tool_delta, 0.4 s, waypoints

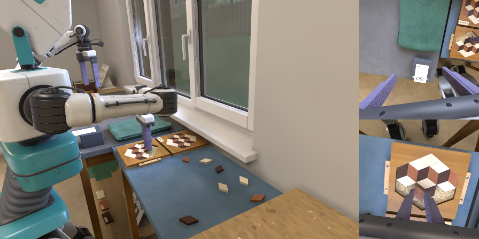R -179 468 991, 0 100 0, -45 0 89, 28. L -473 189 1204, 0 100 0, 69 0 -72, 128. Base. Camera 505, -2 33 94, 100 6 0

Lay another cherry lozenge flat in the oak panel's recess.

R506503505500500500472 B500500500
